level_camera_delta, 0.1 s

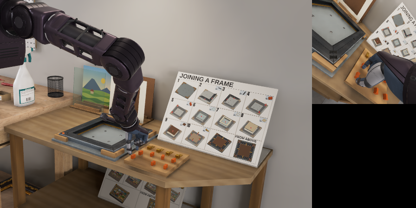R -46 543 1203, 0 100 0, 51 1 86, 18, tips 13 18 104, 13 61 106, 5 36 62, -8 33 55, -18 33 50. Base. Camera 585, 2 29 96, 100 -6 0

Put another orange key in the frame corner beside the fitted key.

R500505501500502500495t500505500i500494500m500500500l500500500 B500500500
